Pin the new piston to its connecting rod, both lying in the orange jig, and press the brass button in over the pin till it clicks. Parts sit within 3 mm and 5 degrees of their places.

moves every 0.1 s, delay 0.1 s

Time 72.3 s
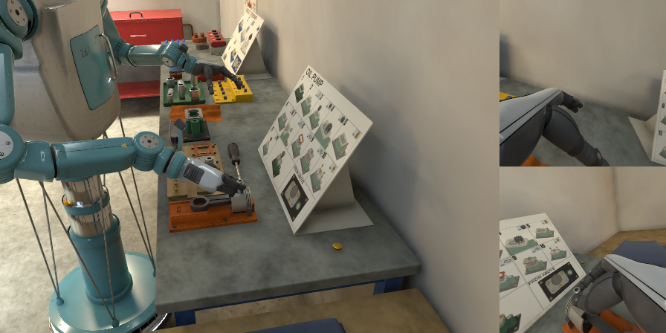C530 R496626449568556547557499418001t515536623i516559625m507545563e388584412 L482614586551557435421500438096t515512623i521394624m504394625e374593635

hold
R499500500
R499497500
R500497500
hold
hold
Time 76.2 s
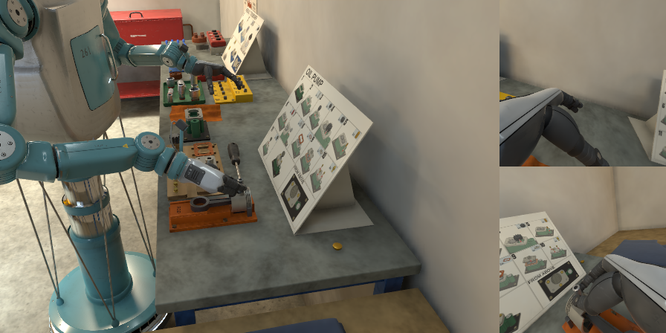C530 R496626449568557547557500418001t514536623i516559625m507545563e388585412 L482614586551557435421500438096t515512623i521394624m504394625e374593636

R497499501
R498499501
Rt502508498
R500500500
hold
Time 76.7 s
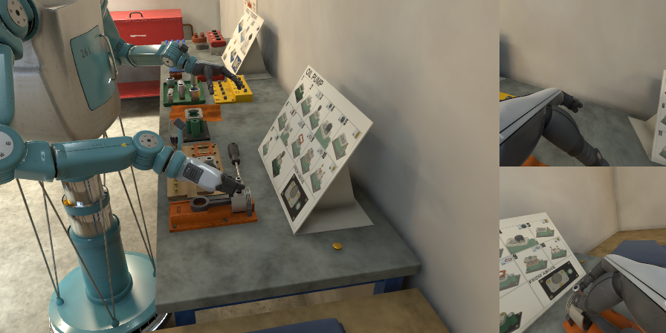C530 R495626449568557547557500418001t515536623i516559625m507545563e387584412 L482614586551557435421500438096t515512623i521394624m504394625e374593635

hold
R500502500
R500505500
R500506500
R500505499
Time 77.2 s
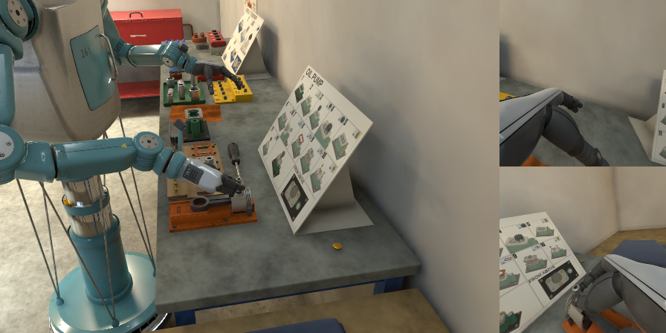C530 R495627449568557547557500418001t515535624i516559625m507545563e387585413 L482614586551557435421500438096t515512623i521394624m504394625e374593635

R500503500
hold
R500500500
hold
hold
R500501500
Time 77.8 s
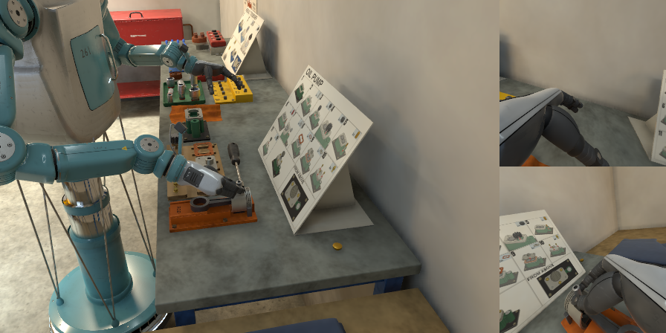C530 R495628449568557547557500418001t515535624i516559625m507545563e387586413 L482614586551557435421500438096t515512623i521394624m504394625e374593635

R499502500t500507498i501494498
Rt500502499i500498499
Rt500499500i500501500
Rt500498500i500501500
Rt500498500i500502500
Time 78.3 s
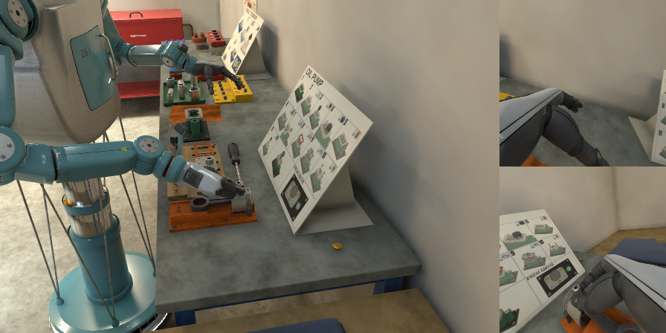C530 R495629449568557547557500418004t515534624i516561625m507545563e387586413 L482614586551557435421500438096t515512623i521394624m504394625e374593635

Rt501498500i500502500
Rt501497500i500503500
Rt500497500m500500502
Rm500500504
Rt500498500m500497506
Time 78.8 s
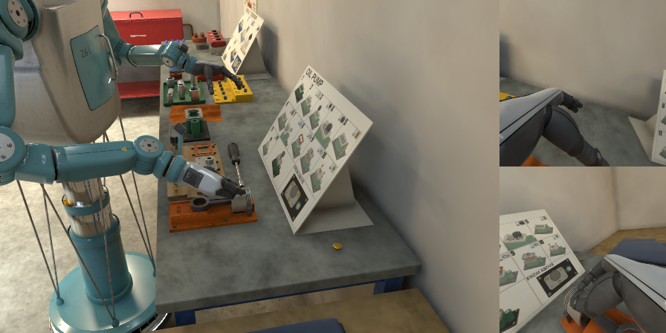C530 R495629449568557547557500418009t515531624i516564625m507545564e387586413 L482614586551557435421500438096t515512623i521394624m504394625e374593635

Rm499499507
Rm499501504
Rm500501504
Rm500500502
Rm500499503
Rm500500502
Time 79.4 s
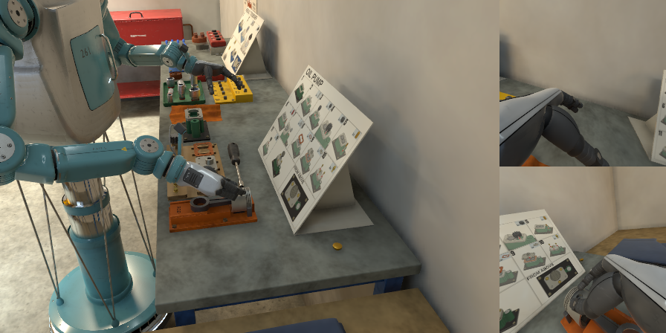C530 R495629449568557547557500418009t515529624i516564625m506543573e387586413 L482614586551557435421500438096t515512623i521394624m504394625e374593635

R497497499t500494501i500506500
R491492498
R484486496
R479482494t500498500
R480481494e488479482
R483485496
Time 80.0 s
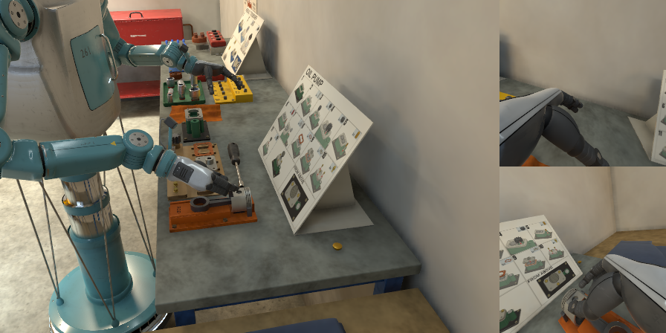C530 R488622447568557547557500418018t515524625i516570625m506544574e381579407 L482614586551557435421500438096t515512623i521394624m504394625e374593635

R489490497
hold
hold
hold
hold
B500499501
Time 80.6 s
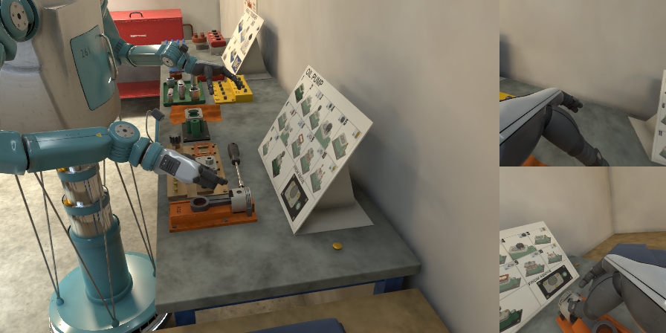C530 R484619446568557547557500418018t515524625i516570625m506544574e380576404 L482614586551557435421500438096t515512623i521394624m504394625e374593635

B501492507
R500500500 B502479518
B504464530
B506453539
B507446545
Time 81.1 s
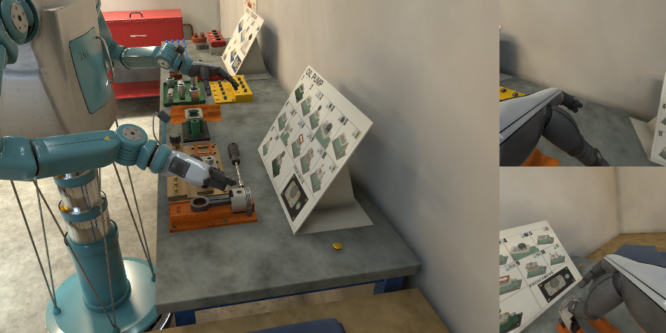C530 R492619443563557552564499423018t515524625i516570625m506544574e392576392 L478614581556557440427500432096t515512623i521394624m504394625e366593622

B507444547
B507446545
B506452540
B504462533
B503475522
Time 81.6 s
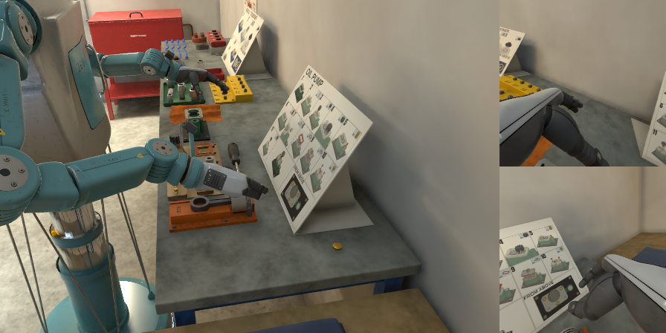C530 R508619436554557562576500435018t515524625i516570625m506544574e417576370 L472614570565557450439500421096t515512623i521394624m504394625e355593592

B501490509
hold
hold
hold
hold
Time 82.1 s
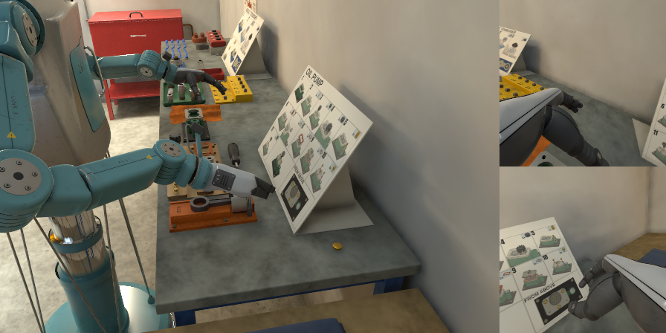C530 R509619436553557563577500436018t515524625i516570625m506544574e420576368 L471614570566557451440500420096t515512623i521394624m504394625e354593590

hold
hold
hold
Rt500497501i499504501
Rt500487502i499515502
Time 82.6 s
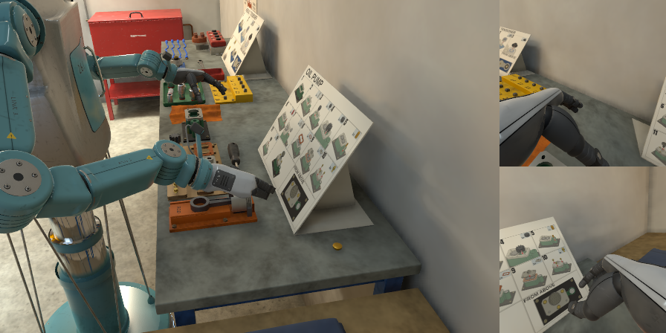C530 R509619436553557563577500436018t515524625i516570625m506544574e420576368 L471614570566557451440500420096t515512623i521394624m504394625e354593590

Rt500474501i499526501
Rt500469498i500527498
Rt500476496i501521496
hold
hold
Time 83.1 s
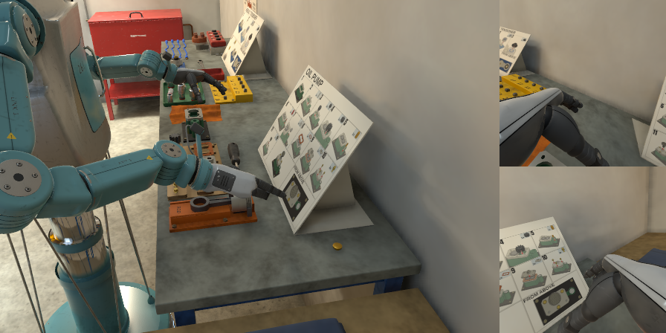C530 R509619436553557563577500436069t515489623i515604624m506544574e420576368 L471614570566557451440500420096t515512623i521394624m504394625e354593590

hold
hold
R509497495497500501500
R520494489494499503500t500508502i500497501
R531492482490498505500t500514502i500492502
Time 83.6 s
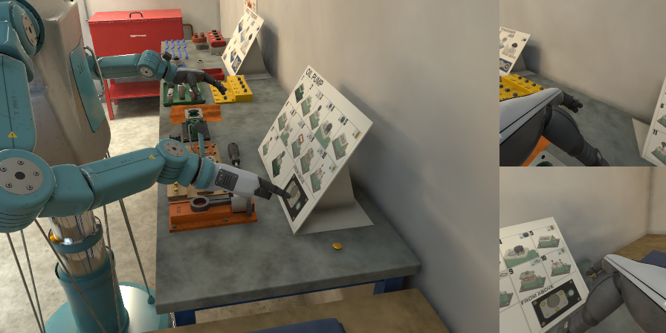C530 R513618434552560561577498436071t515489623i515605624m506544574e422574368 L471614570566557451440500420096t515512623i521394624m504394625e354593590

R538491477488497507500t500516500i499489502
R541494474488497508500t500513496i500488501
R541500473488497508500t500510490i500489495
R538511474489496508500t501511484i500490491
R534521476491497508500t501509486i500490484
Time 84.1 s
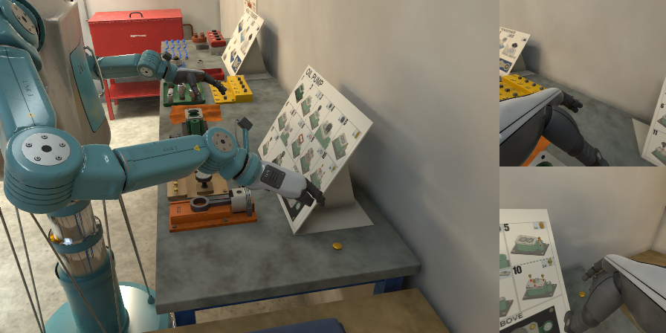C530 R533618420538578549581497442039t516511616i515586622m506544574e436568371 L471614570566557451440500420096t515512623i521394624m504394625e354593590

R527531480493498507500t501511491i501490486
R519535485495499506500t500504496i501490491
R511530490496500504500t500503499i501494497
R506521494498500502500t500503499
R502511497499500501500t500503500i500497500
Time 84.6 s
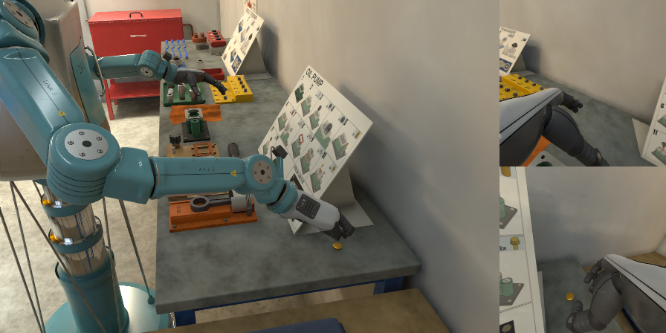C530 R542633413529585543583500444024t516520606i516573608m506544574e443572380 L471614570566557451440500420096t515512623i521394624m504394625e354593590

R501504499t500499500i500499499
Rt500501500i501497499m500500499
Rt500501500i500499500m499500500
Rt500501500i500498500
R503504502t501501500i500500501m500500501
R509511505t500501500
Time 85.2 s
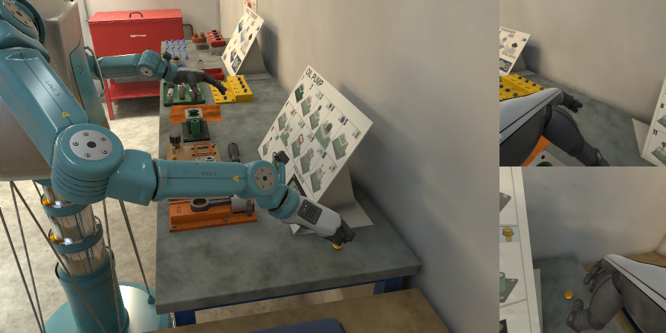C530 R543634412529586543583500444020t516522606i517571607m506544574e443572380 L471614570566557451440500420096t515512623i521394624m504394625e354593590

R513517508t500501500
R514521508
R512519507e512506522
R507515505e509504517
R504511503e505504512
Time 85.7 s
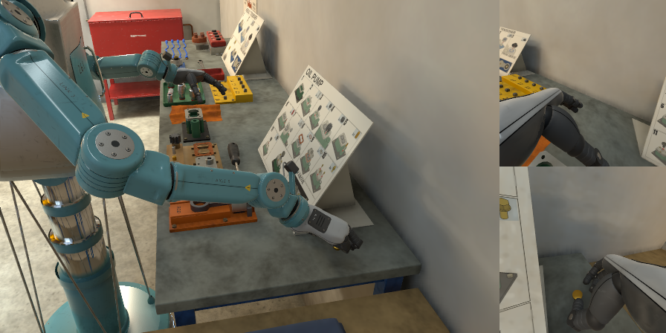C530 R549643416529586543583500444019t517523606i517571608m506544575e450576392 L471614570566557451440500420096t515512623i521394624m504394625e354593590

R502511503e503505511
R502509501e502504508
R501504501e501502504
hold
hold
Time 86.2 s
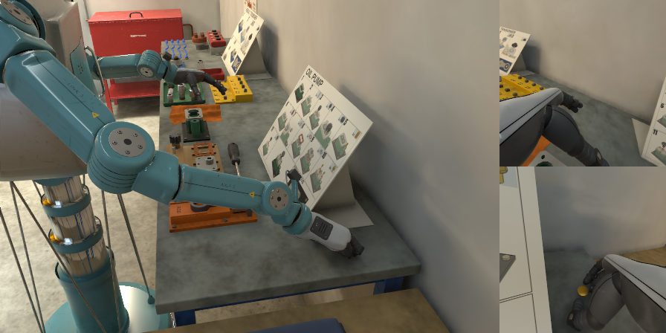C530 R550647417529586543583500444019t517523606i517571608m506544575e451578395 L471614570566557451440500420096t515512623i521394624m504394625e354593590

hold
Rt500502500i500497500
Rt501505500i501495500
Ri501495500
Ri501495500
Rt500502500i500495500
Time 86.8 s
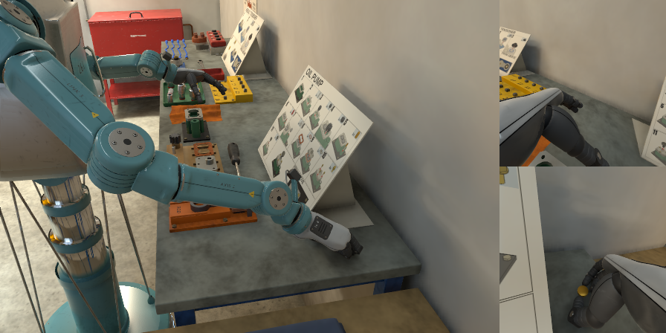C530 R550647417529586543583500444012t518528606i518566608m506544575e451578395 L471614570566557451440500420096t515512623i521394624m504394625e354593590

Ri500495500
Rt500502500i500495500
Rt500503500i500494500
Rt500499500i500499499
Rt500502499i500498498m500500498
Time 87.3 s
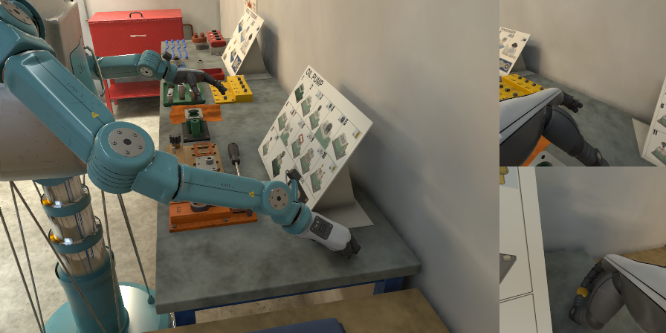C530 R550647417529586543583500444008t517529607i518560609m506544575e451578395 L471614570566557451440500420096t515512623i521394624m504394625e354593590

Rt500503498i501497497m500500497
Rt501504498i501496498m500500497
Rt500503499m500500497
Rm500500497
Rm500500497
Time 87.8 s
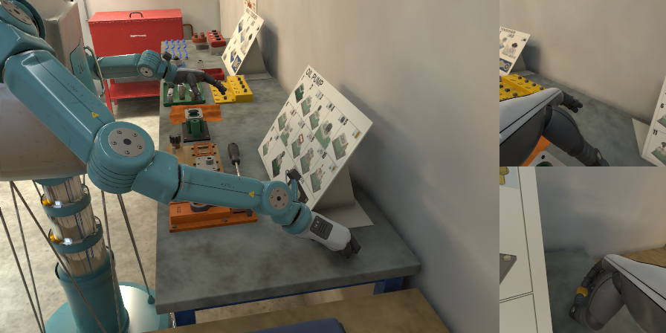C530 R550647417529586543583500444006t518531606i518560607m506544570e451578395 L471614570566557451440500420096t515512623i521394624m504394625e354593590

Rm500500497
hold
Ri500496499m500500497
hold
hold
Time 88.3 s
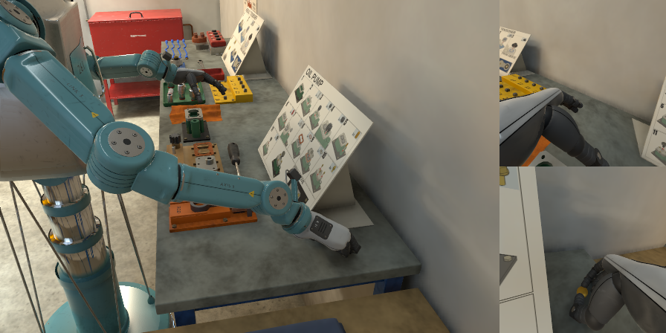C530 R550647417529586543583500444006t518531607i518560608m506544566e451578395 L471614570566557451440500420096t515512623i521394624m504394625e354593590

R500490500m500501498
R500479500
R501471500
R500470500
R499470501e498486484
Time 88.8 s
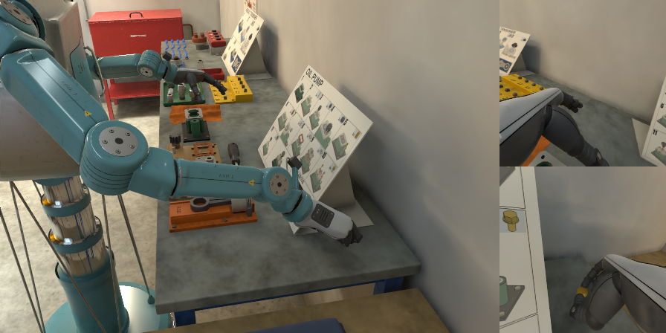C530 R550637417529586543582500443006t518531607i518560608m506545564e449574389 L471614570566557451440500420096t515512623i521394624m504394625e354593590

R497470501e498486484
R490469504500501500500e493487481
R481469508500503500500
R469470513500504500500
R460474519501505501500
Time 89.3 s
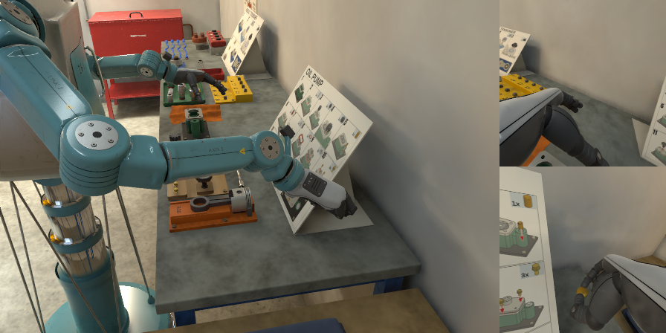C530 R542620420531586541580499440006t518531607i518560608m506545564e445568379 L471614570566557451440500420096t515512623i521394624m504394625e354593590

R454484524501507501500
R452494529500508500500
R453503532500509500500e494511502
R454509534500510500500
R455514535501511501500
